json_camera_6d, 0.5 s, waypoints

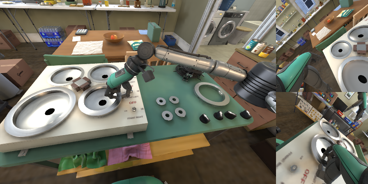R -82 26 427, -6 71 70, -98 10 -17, 7, tips 19 30 107, 18 61 108, 6 45 63, -10 43 56, -22 42 51. L -451 -80 286, -4 69 72, 17 72 -67, 96, tips 15 12 123, 21 -106 124, 4 -106 125, -13 -107 122, -28 -104 102. Base. Head -10 33. Camera 1196, 4 -69 -73
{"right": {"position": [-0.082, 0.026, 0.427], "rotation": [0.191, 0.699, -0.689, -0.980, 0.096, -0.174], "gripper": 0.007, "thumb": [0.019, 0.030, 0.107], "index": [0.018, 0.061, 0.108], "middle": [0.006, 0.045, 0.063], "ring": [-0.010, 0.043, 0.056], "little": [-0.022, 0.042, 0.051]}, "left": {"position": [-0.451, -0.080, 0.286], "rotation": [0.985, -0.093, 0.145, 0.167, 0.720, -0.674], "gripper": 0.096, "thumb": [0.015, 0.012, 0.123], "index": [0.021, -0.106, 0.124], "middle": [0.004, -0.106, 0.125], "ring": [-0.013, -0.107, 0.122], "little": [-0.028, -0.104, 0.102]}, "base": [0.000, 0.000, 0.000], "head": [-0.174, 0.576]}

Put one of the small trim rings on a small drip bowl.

{"right": {"position": [-0.082, 0.025, 0.426], "rotation": [0.191, 0.700, -0.689, -0.980, 0.095, -0.175], "gripper": 0.012, "thumb": [0.019, 0.027, 0.107], "index": [0.018, 0.064, 0.107], "middle": [0.006, 0.045, 0.063], "ring": [-0.010, 0.041, 0.057], "little": [-0.021, 0.041, 0.052]}, "left": {"position": [-0.452, -0.079, 0.286], "rotation": [0.985, -0.094, 0.145, 0.168, 0.722, -0.671], "gripper": 0.096, "thumb": [0.015, 0.012, 0.123], "index": [0.021, -0.106, 0.124], "middle": [0.004, -0.106, 0.125], "ring": [-0.013, -0.107, 0.122], "little": [-0.028, -0.104, 0.102]}, "base": [0.000, 0.000, 0.001], "head": [-0.167, 0.563]}
